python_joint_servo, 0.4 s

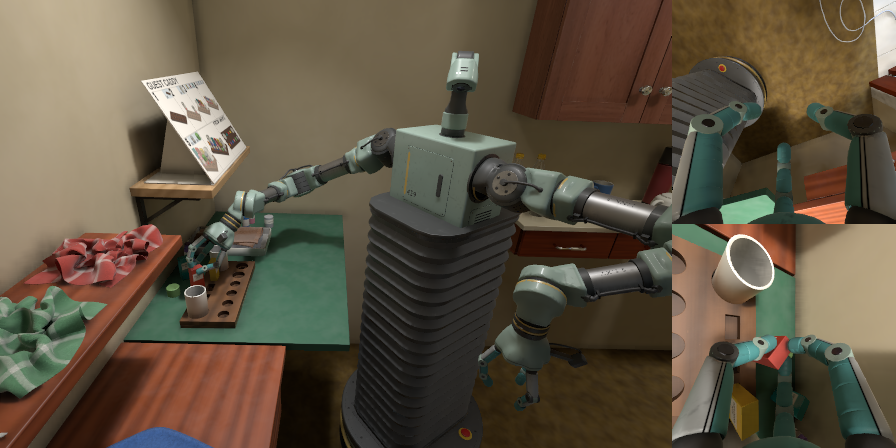R joints 41 52 -44 93 56 -57 103, 652 -352 914, 75 11 -65, 45 -81 38, 17, tips 0 -18 146, 11 7 144, -15 10 147. L joints 25 97 -53 138 95 -79 -50, 245 416 905, 0 0 -100, 50 87 0, 60, tips 0 38 146, 33 -19 146, -33 -19 146. Torso joints 409. Base. Camera 857 648 1511, -52 -74 -43, -82 57 4
right.servo_j([0.709, 0.899, -0.776, 1.630, 0.978, -0.990, 1.799])
right.gripper.move(0.017)
right.move_thumb(0.000, -0.018, 0.146)
right.move_index(0.011, 0.007, 0.144)
right.move_middle(-0.015, 0.010, 0.147)
left.servo_j([0.432, 1.686, -0.918, 2.409, 1.661, -1.385, -0.873])
left.gripper.move(0.060)
left.move_thumb(0.000, 0.038, 0.146)
left.move_index(0.033, -0.019, 0.146)
left.move_middle(-0.033, -0.019, 0.146)
torso.move(0.409)
base.move(0.000, 0.000, 0.000)

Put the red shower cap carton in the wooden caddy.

right.servo_j([0.750, 0.993, -0.855, 1.558, 1.375, -0.804, 1.245])
right.gripper.move(0.002)
right.move_thumb(0.000, -0.014, 0.144)
right.move_middle(-0.012, 0.003, 0.145)
left.servo_j([0.432, 1.685, -0.918, 2.408, 1.662, -1.386, -0.872])
